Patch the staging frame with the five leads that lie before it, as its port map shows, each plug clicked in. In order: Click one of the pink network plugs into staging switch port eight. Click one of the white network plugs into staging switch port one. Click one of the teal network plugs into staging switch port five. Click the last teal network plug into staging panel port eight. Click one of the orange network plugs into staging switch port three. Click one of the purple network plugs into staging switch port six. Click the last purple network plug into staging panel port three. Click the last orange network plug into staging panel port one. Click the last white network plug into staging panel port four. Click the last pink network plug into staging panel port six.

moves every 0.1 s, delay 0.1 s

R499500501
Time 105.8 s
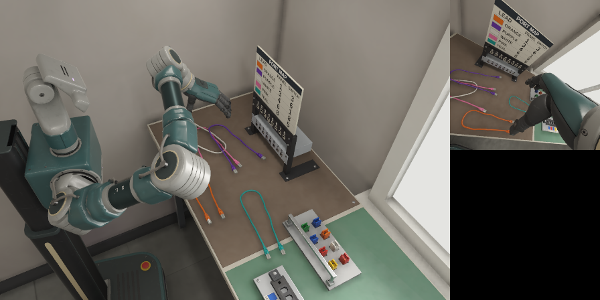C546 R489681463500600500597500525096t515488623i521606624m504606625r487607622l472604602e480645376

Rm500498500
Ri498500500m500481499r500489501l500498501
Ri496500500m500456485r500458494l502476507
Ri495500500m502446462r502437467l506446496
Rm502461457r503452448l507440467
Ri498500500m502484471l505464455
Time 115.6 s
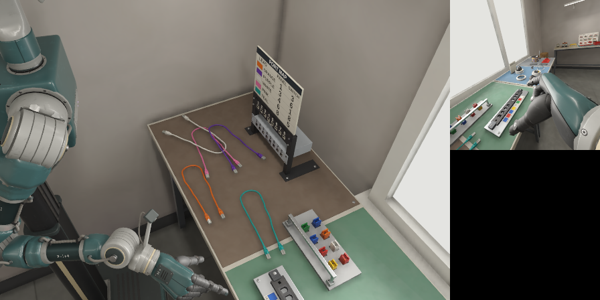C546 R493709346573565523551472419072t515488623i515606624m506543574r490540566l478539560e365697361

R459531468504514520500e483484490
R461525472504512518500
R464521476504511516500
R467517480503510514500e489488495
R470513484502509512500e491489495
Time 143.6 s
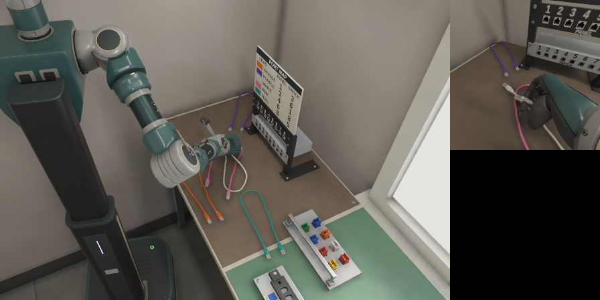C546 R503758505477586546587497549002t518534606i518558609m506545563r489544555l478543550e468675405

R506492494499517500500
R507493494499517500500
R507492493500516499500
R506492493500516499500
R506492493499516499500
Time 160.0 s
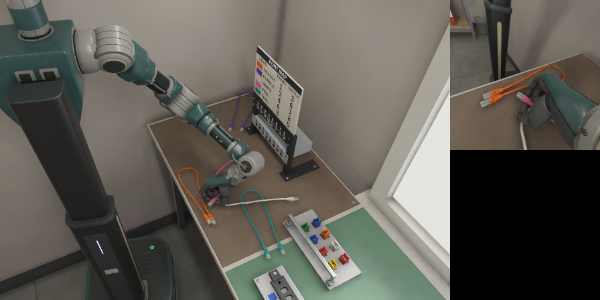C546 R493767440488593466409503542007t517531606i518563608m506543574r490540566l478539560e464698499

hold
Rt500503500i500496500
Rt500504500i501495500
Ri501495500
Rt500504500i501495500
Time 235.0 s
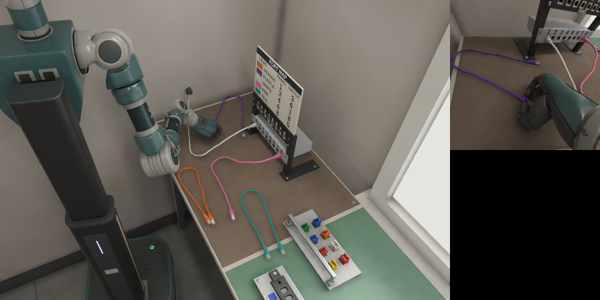C546 R488766534507590542598501481008t519531606i518563608m506545563r490543555l478542551e454705438

R500488500t499500500r500498507l501497504
R500492500m500500506r500499505l501499504
R499495500m500500506r500500502l500500502
Rr500500502l500500502
hold
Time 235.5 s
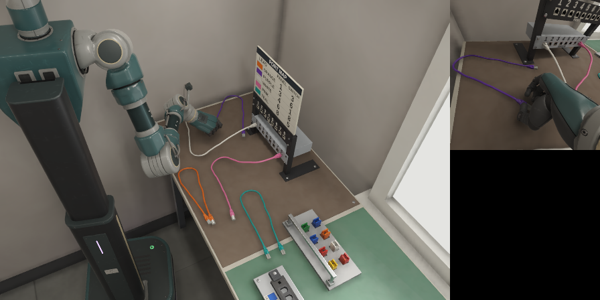C546 R488761534507590542598501481007t518531606i518563608m506544571r490541562l478540556e454705437

R499500500m500500501r500500502l500500502
Rm500500501r500500502l501500502
hold
Rr500499501
Rr500499501l500500501
R499500501
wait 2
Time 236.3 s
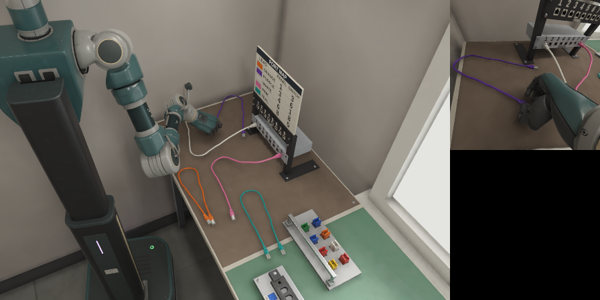C546 R488761534507590542598501481007t518531606i518563608m506543574r490540566l479539560e454705437

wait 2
R499499500500499499500
R500498503500497499500
R500497507500494499500e512496501
R500496510500491499500e517495502
R499495513500487498500e520493503
R498493516500484497500e523492504
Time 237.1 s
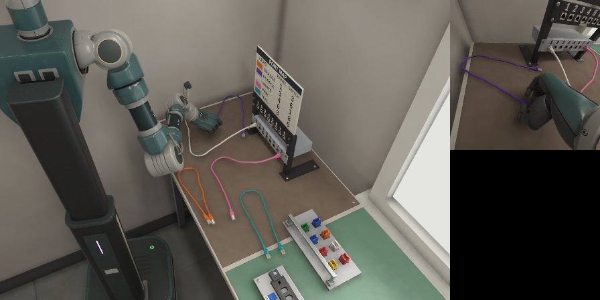C546 R488760537505590542599500489007t518531606i518563608m506543574r490540566l479539560e458704438

R497492518499481496500e527489505
R495491520498478496500e530487507
R493491520498476495500e533484508
R491491520498474494500e535480509
R488492518497471494500e537477511
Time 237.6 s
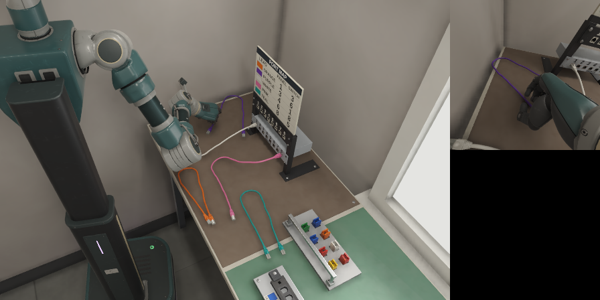C546 R485756547496592540597493524007t518531606i518563608m506543574r490540566l479539560e471698441

R486493515496469494500e539473513
R485494512496467493500e540470515
R484494509495466492500
R482495504494465492500
R482496499494464492500
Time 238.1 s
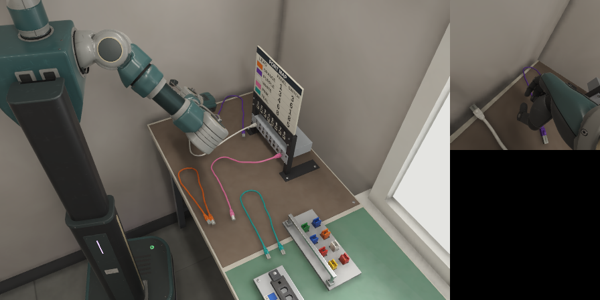C546 R477753554489595528567486573007t518531606i518563608m506543574r490540566l479539560e491684448

R484498493493464493500
R486499488493465493500
R489498484493465493500
R492498480492465493500e521451533
R496497478492466493500
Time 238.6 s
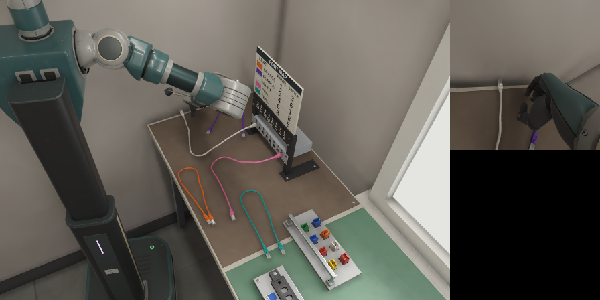C546 R469753549491599509508492599007t518531606i518563608m506543574r490540566l479539560e507662462

R499496476492468494500
R502493475492470494500
R506491474492471495500
R509489475493473496500
R511487477493475497500
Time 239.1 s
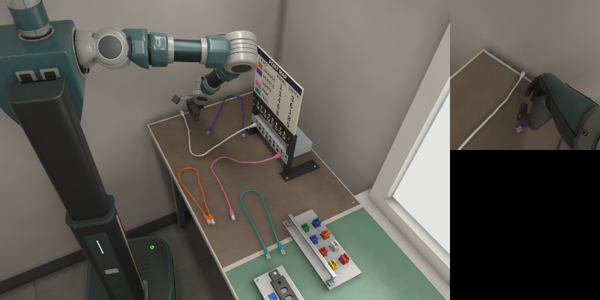C546 R469751536502600492452508587007t518531606i518563608m506543574r490540566l479539560e512636481

R512485478493477497500
R512483481494479497500e486461534
R513482485495481497500e483464533
R513482487496483498500e481468532
R512482489496484498500e481472528
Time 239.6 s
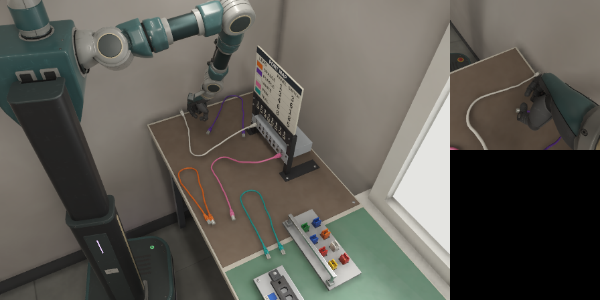C546 R475744526513598484422520560007t518531606i518563608m506543574r490540566l479539560e506616498

R510482492497486498500e480476526
R509483494497488498500e480479524
R508484496498490499500e481483521
R507486497498492499500e483486518
R506489497499493499500e485490516
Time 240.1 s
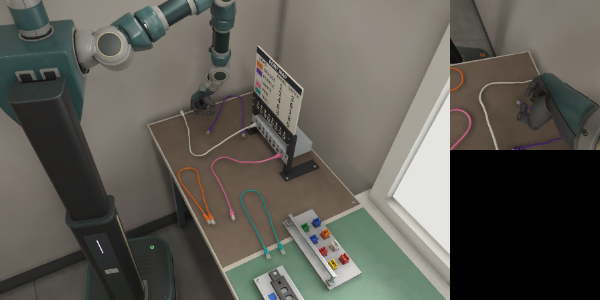C546 R481735523519597483411524538007t518531606i518563608m506543574r490540566l479539560e496603510

R504490498499494499500
R502492499500496499500
R501495499500498500500
R500497499500499500500
R500499499
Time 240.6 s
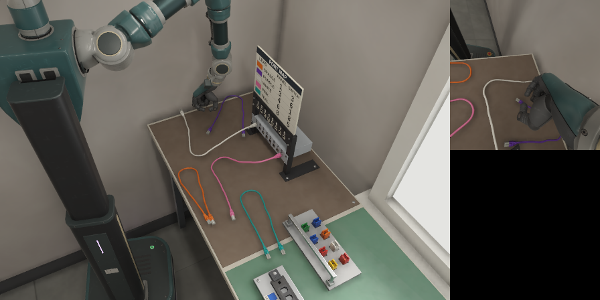C546 R484731522522596484408526530007t518531606i518563608m506543574r490540566l479539560e491598514

hold
hold
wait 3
R499499497
hold
hold
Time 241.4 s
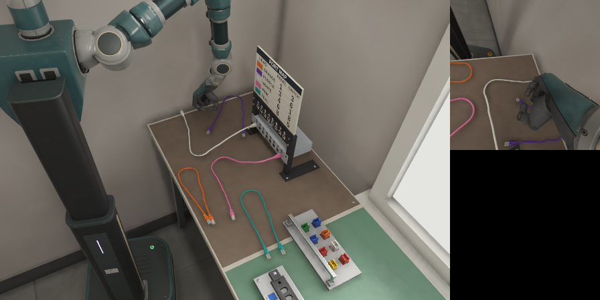C546 R484731522522596484408526530007t518531606i518563608m506543574r490540566l479539560e491598514

hold
R502499490499497501500
R504498479498495502500
R508497466497492503500e503501496
R511497457497489504500e504502496
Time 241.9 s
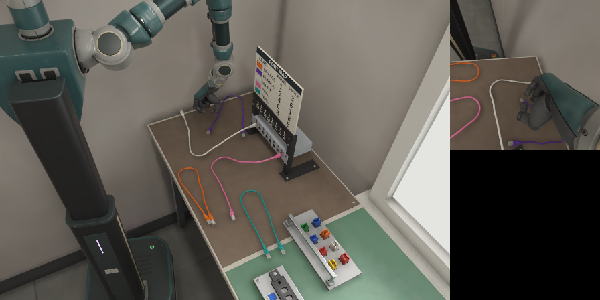C546 R485730517521596483406524525007t518531606i518563608m506543574r490540566l479539560e491598513

R513496450496487504500e505503495
R513496447495486504500
R513496445494486504500
R513496445493486504500
R514496445493486504500
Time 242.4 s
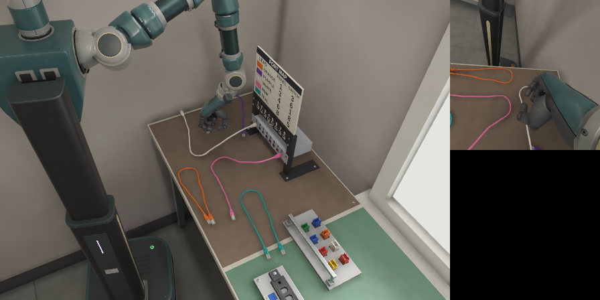C546 R493728491518596480402518500007t518531606i518563608m506543574r490540566l479539560e494598510

R516497446493486503500
R518499447493487503500
R520502448493488502500e509520497
R523505449494490502500
R526507451495491501500
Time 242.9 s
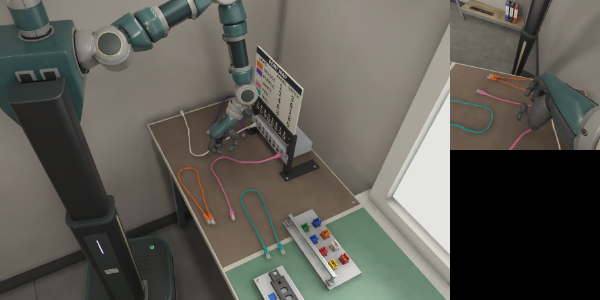C546 R503728464517595473403511476007t518531606i518563608m506543574r490540566l479539560e498604508

R528510453495492501500e518523477
R529513455495493501500e518525474
R530515457495494500500e518527470
R531515457496494500500
R531515458496494500500
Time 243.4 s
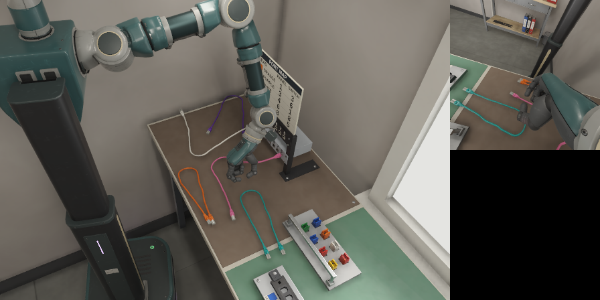C546 R519734440519593468407506464007t518531606i518563608m506543574r490540566l479539560e507616497

R531514458496494500500
R531515459496494500500
R531515458496494500500
R531515458495494500500
R530515459495494500500
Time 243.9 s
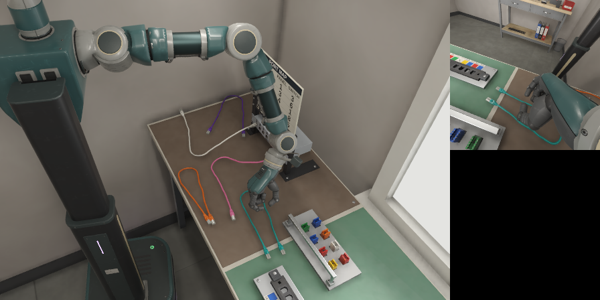C546 R536742419521591464411502454007t518531606i518563608m506543574r490540566l479539560e512631481

R528518462496494499500
R524521467497494499500e495542464
R514526480498496500500
R504530494499498500500
R499524501
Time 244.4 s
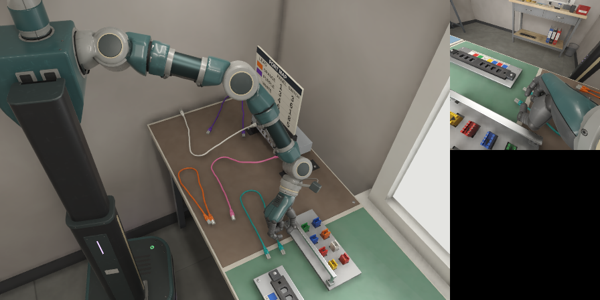C546 R549754402524589461415499447007t518531606i518563608m506543574r490540566l479539560e511649463

R498516502
R499508502
R498505501
hold
R499501501
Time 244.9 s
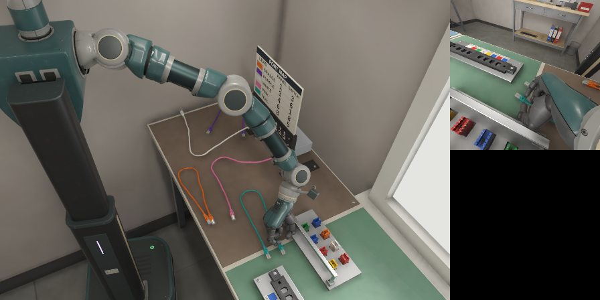C546 R549761402525588460416500446007t518531606i518563608m506543574r490540566l479539560e508659458

hold
hold
hold
R497499500500499499500t500499501
R495500499501499497500
R493501498502498496500
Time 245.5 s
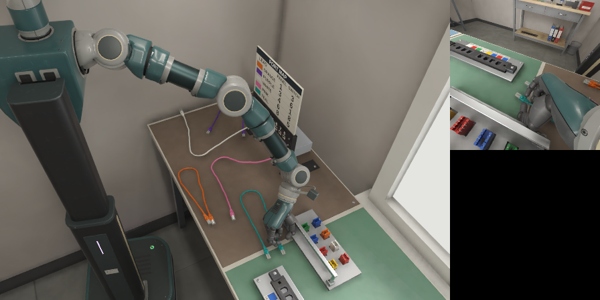C546 R550761402526588461416501446007t518531606i518563608m506543574r490540566l479539560e508659458

R493501497502498496500
R493501497502498497500t500500499
hold
R497500500501499499500
hold
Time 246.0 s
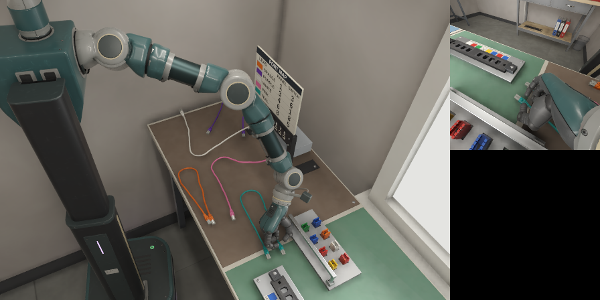C546 R548762400532588465418507443008t518531606i518563608m506543574r490540566l479539560e509655459

hold
hold
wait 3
R497498502
R497498503
hold
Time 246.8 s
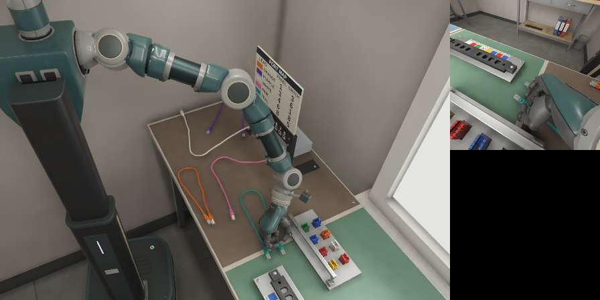C546 R547762401533588466418508443008t518531606i518563608m506543574r490540566l479539560e509655460

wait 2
R499500500500500499500
R500501499
R500503498
R500504498
R499505499501500500500
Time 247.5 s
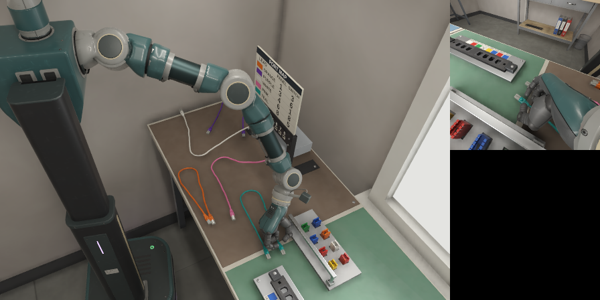C546 R548763400533588466418509443008t518531606i518563608m506543574r490540566l479539560e509656459

R499504501
R499504501
R499505501
R499505500
R498505500
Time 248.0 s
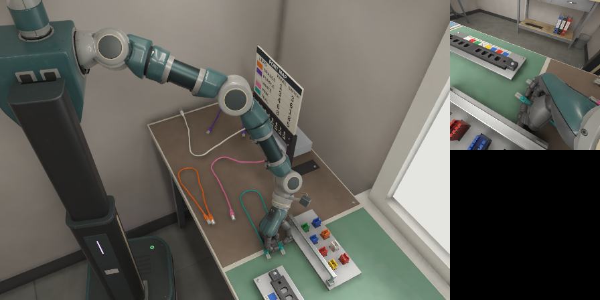C546 R548766400533588466418509443008t518531606i518563608m506543574r490540566l479539560e508659457

R498505501
R499498501
Ri499501501
R499498501
hold
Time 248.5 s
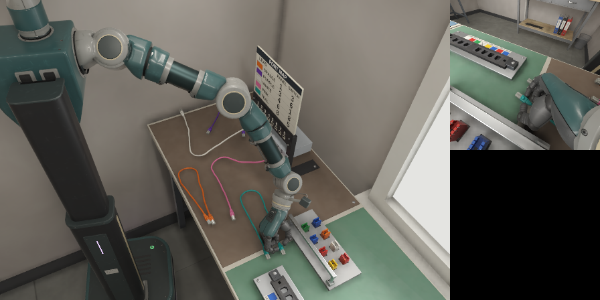C546 R548767399533588466418509443008t518531606i518563608m506544574r490540566l479539560e507660456

hold
hold
Rt500503500i500497500
R499499501t500505500i501495500
hold
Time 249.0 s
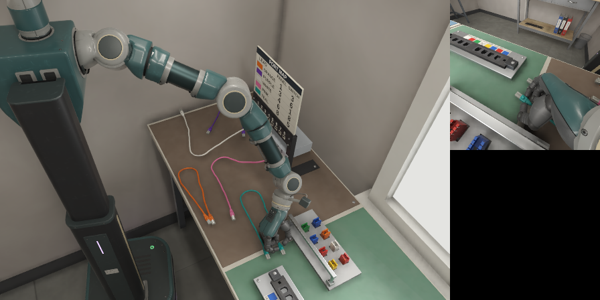C546 R548767400533588466418509443005t518532606i518562608m506544574r490540566l479539560e507660457

Rt500501500
Rt501506497i501492496m500500499r500500499l500500499
Rt502514492i503485491m500500497r500500497l500500497
R498500501t503519488i504482487l501500497
Rm500500497r500500497
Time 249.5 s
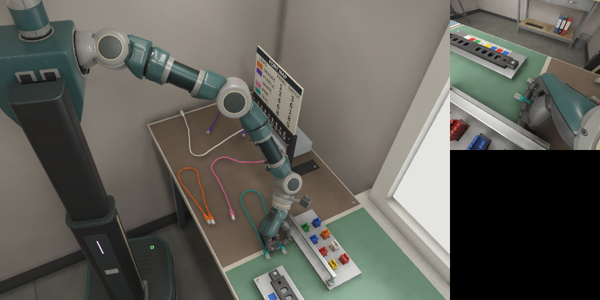C546 R548767400533588466418509443002t518535606i518559608m506544572r490540563l479539557e507660457

R499500501t503520488i505480486m500500497r500500497l501501498
Rm500500497l500500498
Rm500500497r500500497l500500498
Rm500500497l500500498
Rm500500497r500501497l500501498
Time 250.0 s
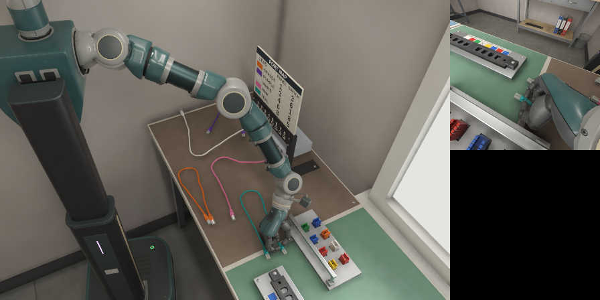C546 R548767400533588466418509443001t518535606i518559608m506544567r491540560l479540554e507660456

hold
Rm500501497r499501498l500501498
hold
hold
Rt502514492i503485491r500501499
Rt501504498i501495498r500501500
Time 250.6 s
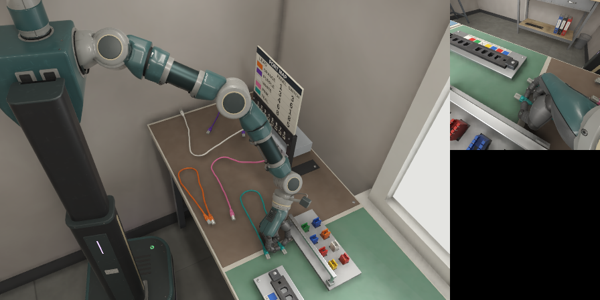C546 R548767400533588466418509443002t518535606i518559608m506545563r490541557l478541552e507660456

Rt500499500i500501500m500500501r500500501
R498500500t500498500l500500501
Rt500498500i499502500
Rt500497500i499503500
Rt500498501
